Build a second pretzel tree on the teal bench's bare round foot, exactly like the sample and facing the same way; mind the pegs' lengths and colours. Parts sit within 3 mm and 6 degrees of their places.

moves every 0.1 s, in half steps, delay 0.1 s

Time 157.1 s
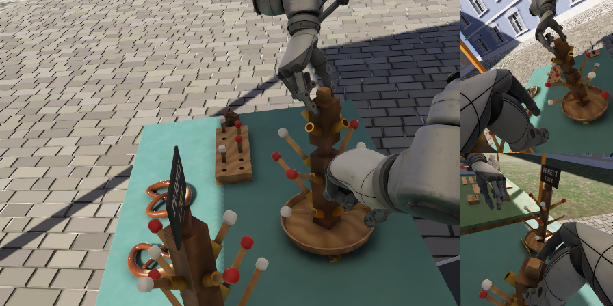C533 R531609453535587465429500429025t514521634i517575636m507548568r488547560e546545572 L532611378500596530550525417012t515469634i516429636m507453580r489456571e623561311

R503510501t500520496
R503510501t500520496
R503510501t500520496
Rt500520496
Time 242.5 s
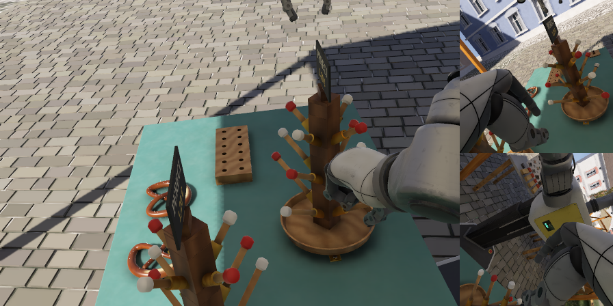C533 R531576494509590457600491502031t513518634i516584636m506547580r489543571e554533577 L532611379500596529550525417012t515469634i516429636m507453580r489456571e623561311

hold
hold
hold
hold
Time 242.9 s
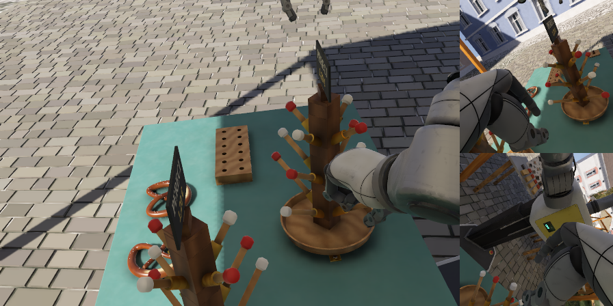C533 R531576495509590457600491502031t513518634i516584636m506547580r489543571e555533577 L532611378500596530550525417012t515469634i516429636m507453580r489456571e623561311

hold
R504498500
hold
hold
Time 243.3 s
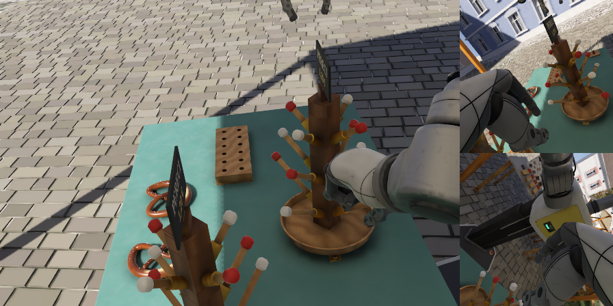C533 R531576495509590458600491502031t513518634i516584636m506547580r489543571e555533577 L532611379500596529550525417012t515469634i516429636m507453580r489456571e623561311

hold
hold
hold
hold
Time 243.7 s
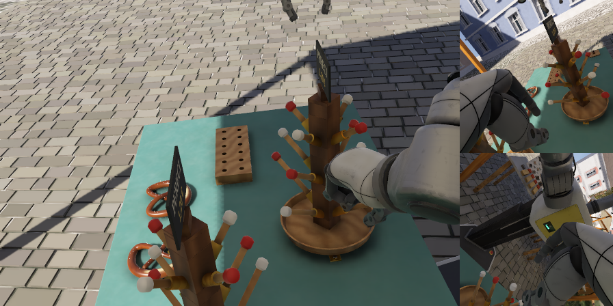C533 R531576495509590458600491502031t513518634i516584636m506547580r489543571e555533577 L532611378500596530550525417012t515469634i516429636m507453580r489456571e623561311

done
